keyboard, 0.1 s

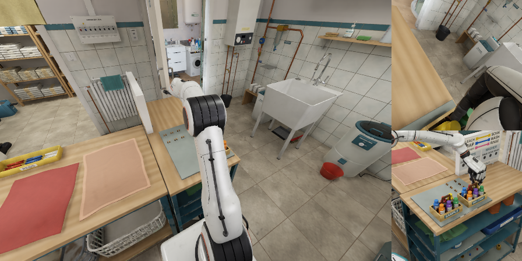R -33 560 813, 2 100 -1, 53 0 85, 8, tips 22 46 176, 22 87 178, 10 64 90, -14 60 80, -31 59 72. Base. Camera 670, 0 65 76, 100 0 0

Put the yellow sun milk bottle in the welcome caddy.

> z2 index 0 1 0
